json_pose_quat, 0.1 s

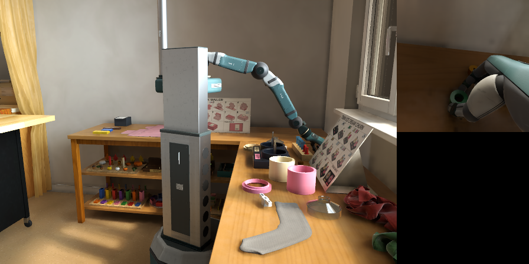R 386 -614 764, 45 -4 -89, -10 -99 0, 15, tips 16 25 124, 16 66 125, 7 44 71. Base. Camera -1465 -986 1224, 82 54 -19, 55 -84 -1
{"arm": {"position": [0.386, -0.614, 0.764], "rotation": [0.010, 0.971, -0.050, 0.232], "gripper": 0.015, "thumb": [0.016, 0.025, 0.124], "index": [0.016, 0.066, 0.125], "middle": [0.007, 0.044, 0.071]}, "base": [0.000, 0.000, 0.000]}

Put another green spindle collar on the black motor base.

{"arm": {"position": [0.384, -0.613, 0.784], "gripper": 0.000, "thumb": [0.017, 0.040, 0.120], "index": [0.017, 0.053, 0.121], "middle": [0.007, 0.044, 0.069]}}
